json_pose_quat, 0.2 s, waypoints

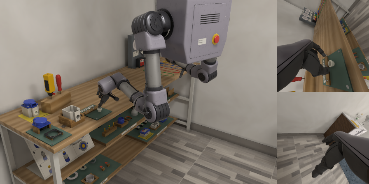R 392 -467 873, 4 -2 -100, -50 -87 0, 96, tips 15 -12 123, 26 105 124, 5 106 125, -16 106 122, -40 102 103. L 415 243 847, 44 23 -87, -62 78 -11, 24, tips 15 -19 124, 23 -73 125, 5 -44 74, -11 -40 66, -27 -37 60. Base. Camera -721 856 1455, 73 -56 -39, -61 -79 1
{"right": {"position": [0.392, -0.467, 0.873], "rotation": [0.006, 0.966, -0.257, 0.024], "gripper": 0.096, "thumb": [0.015, -0.012, 0.123], "index": [0.026, 0.105, 0.124], "middle": [0.005, 0.106, 0.125], "ring": [-0.016, 0.106, 0.122], "little": [-0.040, 0.102, 0.103]}, "left": {"position": [0.415, 0.243, 0.847], "rotation": [0.257, -0.331, 0.907, 0.036], "gripper": 0.024, "thumb": [0.015, -0.019, 0.124], "index": [0.023, -0.073, 0.125], "middle": [0.005, -0.044, 0.074], "ring": [-0.011, -0.040, 0.066], "little": [-0.027, -0.037, 0.060]}, "base": [0.000, 0.000, 0.000]}

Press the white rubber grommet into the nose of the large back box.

{"right": {"position": [0.392, -0.467, 0.872]}, "left": {"position": [0.415, 0.243, 0.846], "index": [0.023, -0.074, 0.125], "middle": [0.005, -0.043, 0.074], "ring": [-0.011, -0.039, 0.066]}}
